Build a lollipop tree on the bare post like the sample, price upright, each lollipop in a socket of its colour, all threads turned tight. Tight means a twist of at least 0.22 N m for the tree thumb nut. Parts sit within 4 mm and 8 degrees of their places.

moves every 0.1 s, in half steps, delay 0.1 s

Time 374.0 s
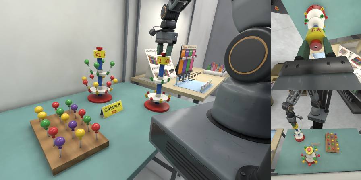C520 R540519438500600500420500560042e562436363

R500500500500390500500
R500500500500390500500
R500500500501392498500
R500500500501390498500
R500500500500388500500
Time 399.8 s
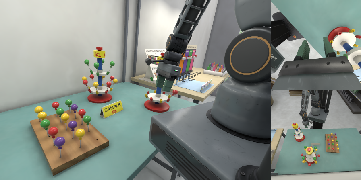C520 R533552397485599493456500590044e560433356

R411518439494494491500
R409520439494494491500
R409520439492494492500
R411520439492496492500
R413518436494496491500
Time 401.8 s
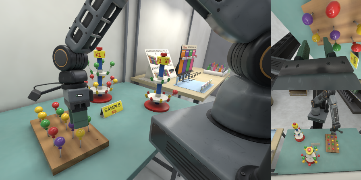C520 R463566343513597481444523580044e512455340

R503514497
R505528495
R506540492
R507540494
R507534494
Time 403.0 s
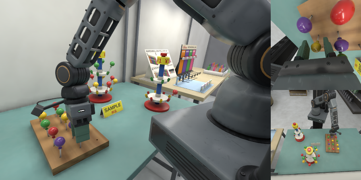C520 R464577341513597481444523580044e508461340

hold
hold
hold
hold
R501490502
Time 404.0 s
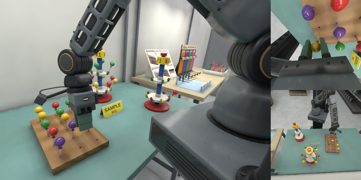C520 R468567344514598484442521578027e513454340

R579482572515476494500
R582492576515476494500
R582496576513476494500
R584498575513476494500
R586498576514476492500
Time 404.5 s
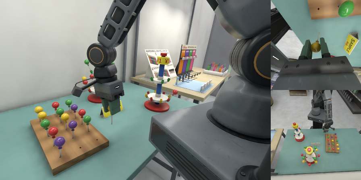C520 R488563362519598499427515566027e523445345

R586496575514476492500
R584494575513476494500
R584490575513476494500
R584486575513476494500
R583482573514476496500
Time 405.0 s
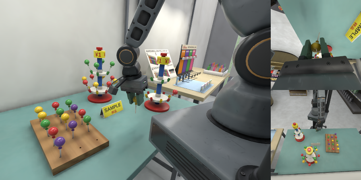C520 R510561382523596514415512551027e533440351

R583482573514474496500
R582482574513474494500
R582482574513476494500
R582484574511476495500
R574490567511478495500
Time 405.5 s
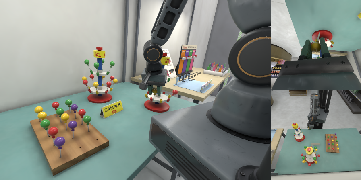C520 R533556402520593530405511530027e548435356

R561500558509482496500
R540508543505488497500
R524514529503492497500
R508512516
hold
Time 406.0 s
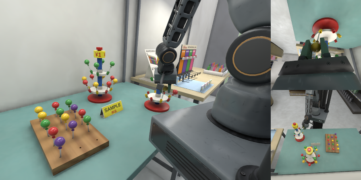C520 R542558412519591536403512521027e552436361

hold
hold
R502500501502500499500
R503502503504500501500
R501502504504500501500
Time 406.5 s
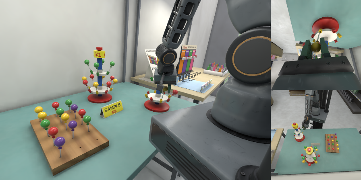C520 R543558413519591537403512521027e552437362

R501502502504500501500
R501504502504500501500
R501506502504500501500
R501510504504500501500
R502514506504500501500
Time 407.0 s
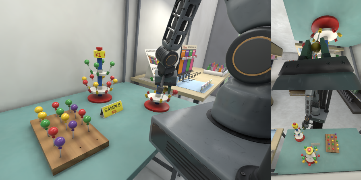C520 R543560413518589541403510521027e551438363

R500518508
R499524511
R499524511
R498520509
R500512506
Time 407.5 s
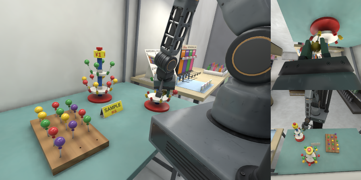C520 R543565416518589542403509522027e549442368

hold
R500500500
hold
R500500500500500500517
hold
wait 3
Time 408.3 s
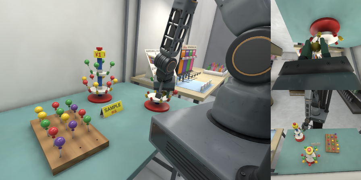C520 R543566416518589542403509522027e549442369

hold
hold
hold
R500496500
R496484493
R490468484500498500500
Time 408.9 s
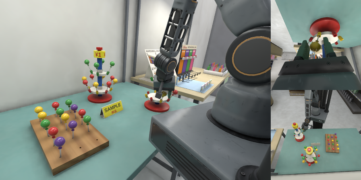C520 R543565416518589542403509522044e549441368

R474456472498494499500
R455454462495490497500
R427472459491482496500
R406494457487476497500
R396510457483474498500
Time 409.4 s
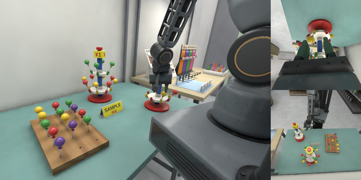C520 R533556408516590541402511514044e549436358

R396516457483474498500
R396516457484474500500
R395516455484474500500
R393514456482474501500
R393510456482474501500
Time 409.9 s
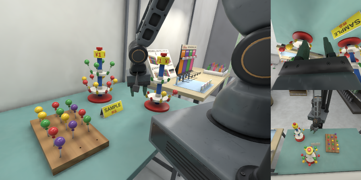C520 R507559397510595531401513490044e537440355

R397506455484474500500
R397504455484474500500
R397502453482474501500
R397502455480472501500
R399504454480472501500
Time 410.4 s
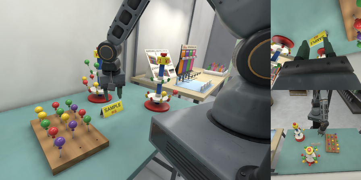C520 R477561384504599515408510463044e523448351

R404510457480474503500
R416516462484478502500
R435520472486482504500
R458522482490488503500
R480522493
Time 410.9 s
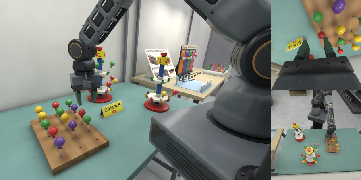C520 R457563374501600502416502445044e515456350

R491514498499498502500
hold
hold
hold
R501516502496500501500
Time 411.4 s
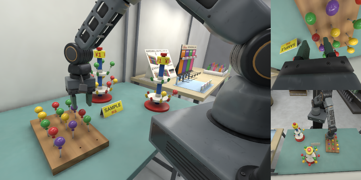C520 R454566373500600500418499443044e513459351

R501532502492500502500
R500544500495500503500
R500544500497500503500
R499536498
R500526500
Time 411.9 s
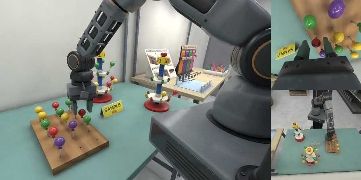C520 R454574373498600496418496443044e510464353

hold
hold
R500500500
hold
R500500500500500500478
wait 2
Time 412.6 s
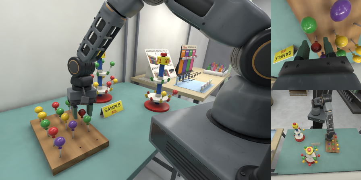C520 R454577373498600496418496443044e509466354

hold
hold
hold
hold
hold
R500496500
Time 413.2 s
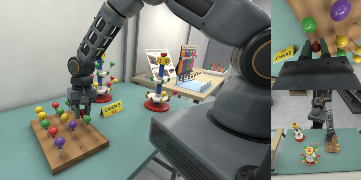C520 R454577373498600496418496443027e509466354

R501482502
R505464503
R520446513501500498500
R540440527507500494500
R566452545512498491500
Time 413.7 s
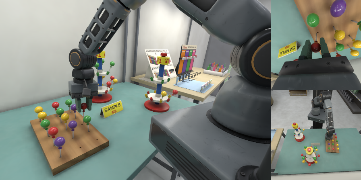C520 R457569375499600497418497443027e512461353

R585472554513498488500
R593486560515500486500
R594494560515500486500
R595496562515500488500
R595492562513500488500
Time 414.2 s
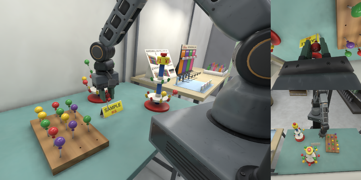C520 R481563391510599510419514443027e524450357

R594486560513500488500
R592482558513500488500
R592478558515500488500
R592476558515500488500
R594478558515500488500
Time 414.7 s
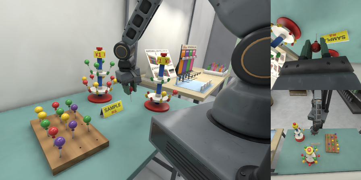C520 R503559405518596521421527445027e533445360

R590484557513500486500
R577494550511500489500
R563504541510500491500
R541510529507500494500
R523514517
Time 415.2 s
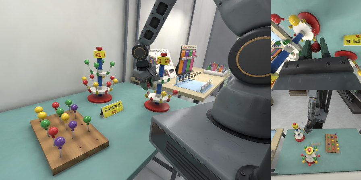C520 R522557417526592530424539448027e541442364

R508510508
hold
R500500500
hold
R500500500502498499500
R502504501504498499500
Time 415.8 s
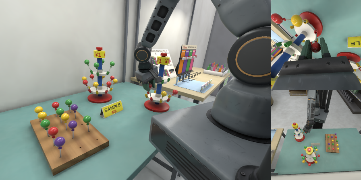C520 R524558419527591531424540448027e541443366

R503508503504500499500
R505514505504500499500
R506518507
R508524506
R506524509
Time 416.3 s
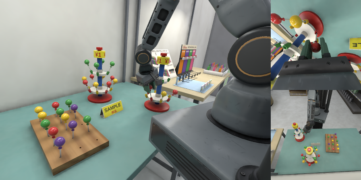C520 R525561420528590534425542449027e540445367

R506520507
R505516505
R503508503
hold
hold
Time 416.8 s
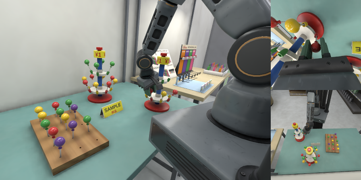C520 R526566421528590534425542449027e539448370

R500500500
R500500500500500500517
hold
hold
hold
hold
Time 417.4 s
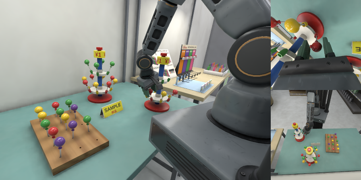C520 R526566421528590534425542449044e539448370

hold
R500498500
R495484495
R486466485
R466454472501500502500
R445456463500498506500
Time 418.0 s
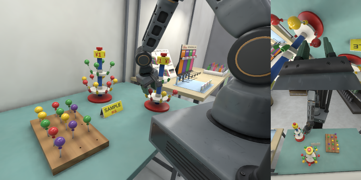C520 R524561419527590534425542449044e540446368

R421472459500498508500
R406492457499496511500
R397506455499496513500
R396512457500498515500
R396512457500500515500
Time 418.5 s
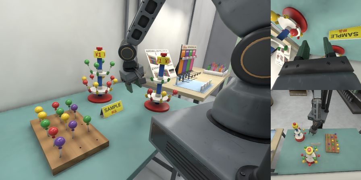C520 R502557408519592535423536447044e534444359

R396514459498500515500
R394512458498498517500
R394512458500498516500
R396508457500498515500
R396506457500498515500
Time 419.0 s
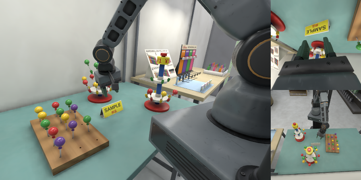C520 R475560397506594535419525447044e523449354

R398504457500498515500
R397504455499498513500
R399502454501496512500
R398502452502496514500
R398504452500498515500
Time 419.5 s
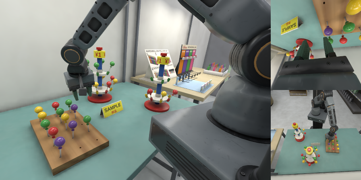C520 R445561384494594535418515445044e510460347

R398506452498498515500
R401508454500498515500
R404510457500498516500
R414514465500498516500
R430518477497498513500
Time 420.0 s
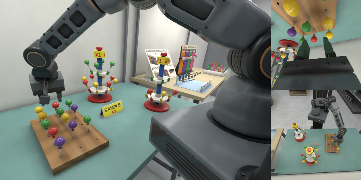C520 R420564372481592534418504443044e501474342

R454518489498498509500
R475518498500500506500
R490512501
hold
hold
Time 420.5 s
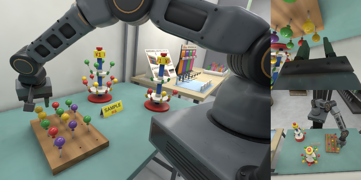C520 R414567371477591533418500443044e498481341

hold
R497512505501500504500
R492526510502500506500
R490538515502500506500
R488538516
R493532512
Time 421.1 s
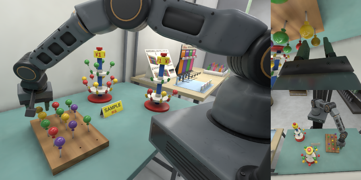C520 R412573373474590534418498443044e497484342

R494522508
R497510505
hold
hold
hold
R500500500500500500478
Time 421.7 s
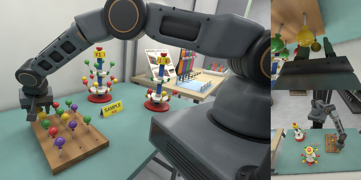C520 R411577374474590534418497443044e496490343

hold
hold
hold
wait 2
R500496500
R502480499
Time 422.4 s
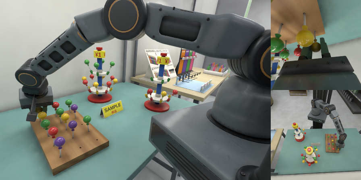C520 R411577374474590534418497443027e496490343

R504458501
R520434505499502498500
R540420512500506494500
R564420522499512490500
R581430532499516488500
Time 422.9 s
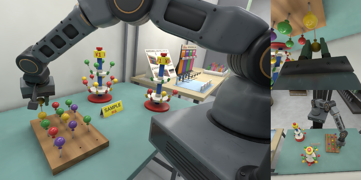C520 R415565375476591535417499445027e500478343

R592446544501518487500
R599456553503520487500
R600472558505520486500
R600484565505518486500
R597496570505516486500
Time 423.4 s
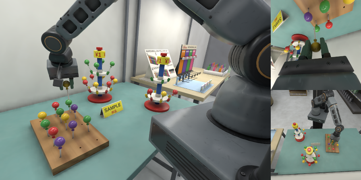C520 R438551387491592539410508458027e511459347

R598504571505514488500
R595510570507514488500
R596514572507514486500
R594514572505512486500
R595514570505512486500
